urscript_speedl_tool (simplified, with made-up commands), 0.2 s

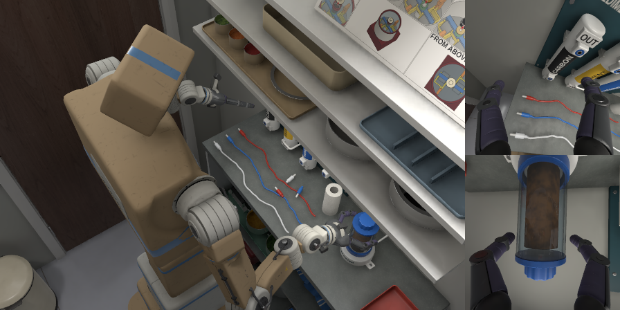R 350 1398 751, 81 45 37, -42 0 91, 94, tips 0 -55 146, 0 55 147. L -40 1368 1274, 69 61 38, 67 -36 -64, 126, tips 0 75 146, 0 -74 147. Base. Camera 1556, -3 80 60, 100 4 0

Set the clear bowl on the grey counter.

right: speedl(in_tool([0.000, -0.002, -0.003, 0.00, 0.00, 0.00]), a=5)
right: rq_move(79)
right: set_thumb([0.000, 0.034, 0.001])
right: set_index([0.000, -0.031, 0.001])
left: speedl(in_tool([0.000, 0.000, 0.000, 0.00, 0.00, 0.00]), a=5)
left: rq_move(0)
left: set_thumb([0.000, 0.000, 0.000])
left: set_index([0.000, 0.000, 0.000])
set_base([0.000, 0.000, 0.00])
